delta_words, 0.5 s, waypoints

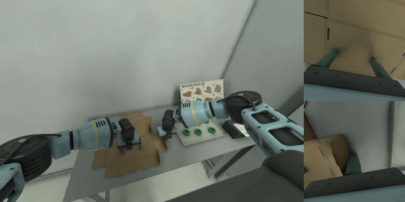R 90 616 381, -2 100 0, 97 2 26, 0. L -128 613 315, 0 100 0, 97 0 25, 100. Base. Head -15 37. Camera 628, 0 61 80, 100 0 0

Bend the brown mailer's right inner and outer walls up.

R left 12 up 15 near 2 tipright 1 L down 10 tipaway 0 close 1 B500500500 E500500
